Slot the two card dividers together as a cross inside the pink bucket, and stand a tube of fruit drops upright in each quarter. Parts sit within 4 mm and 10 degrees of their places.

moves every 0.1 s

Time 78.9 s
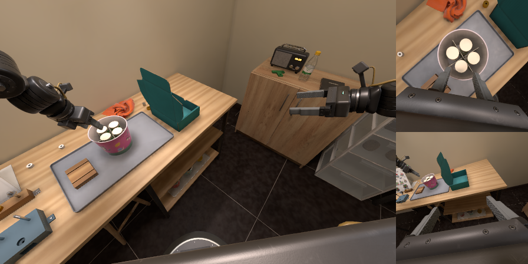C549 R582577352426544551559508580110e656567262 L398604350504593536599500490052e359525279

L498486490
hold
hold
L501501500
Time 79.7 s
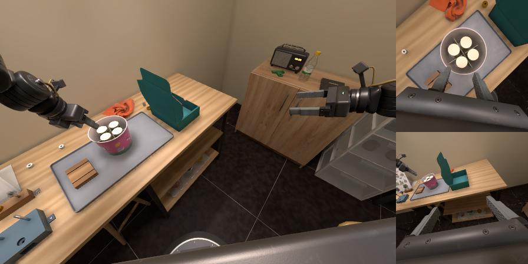C549 R582577352426544551559508580110e656567262 L398601348504593536599500490052e358523277

hold
hold
hold
hold
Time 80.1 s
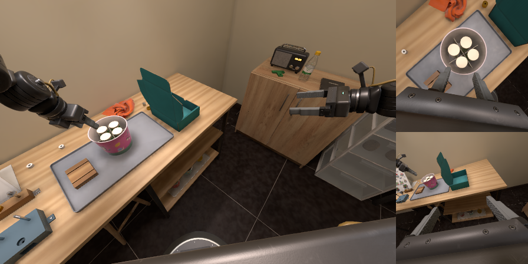C549 R582577352426544551559508580110e656567262 L398601348504593536599500490052e358523277

hold
hold
hold
hold
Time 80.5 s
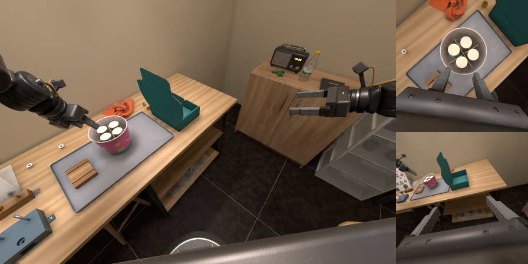C549 R582577352426544551559508580110e656567262 L398601348504593536599500490052e358523277

done
